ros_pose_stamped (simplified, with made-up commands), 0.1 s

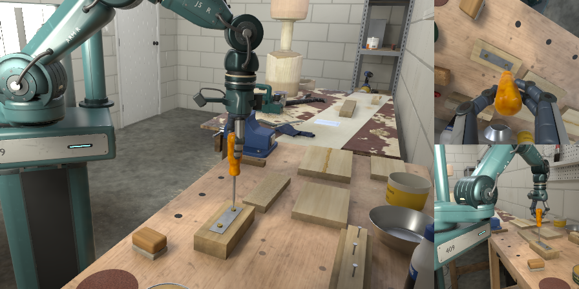R 293 413 180, 0 0 -100, -96 29 0, 19, tips 0 -17 121, 10 18 123, -10 15 122. Camera 890 146 417, -88 33 -33, 34 94 3
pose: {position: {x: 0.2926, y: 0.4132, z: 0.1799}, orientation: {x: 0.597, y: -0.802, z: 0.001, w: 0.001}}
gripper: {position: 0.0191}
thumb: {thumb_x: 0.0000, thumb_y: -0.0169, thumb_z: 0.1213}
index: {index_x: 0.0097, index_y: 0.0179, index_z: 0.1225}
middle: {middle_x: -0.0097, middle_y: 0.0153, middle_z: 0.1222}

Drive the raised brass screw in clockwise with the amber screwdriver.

pose: {position: {x: 0.2930, y: 0.4131, z: 0.1767}, orientation: {x: 0.597, y: -0.802, z: 0.001, w: 0.001}}
gripper: {position: 0.0041}
thumb: {thumb_x: 0.0000, thumb_y: 0.0068, thumb_z: 0.1095}
index: {index_x: 0.0097, index_y: -0.0044, index_z: 0.1134}
middle: {middle_x: -0.0097, middle_y: -0.0008, middle_z: 0.1160}
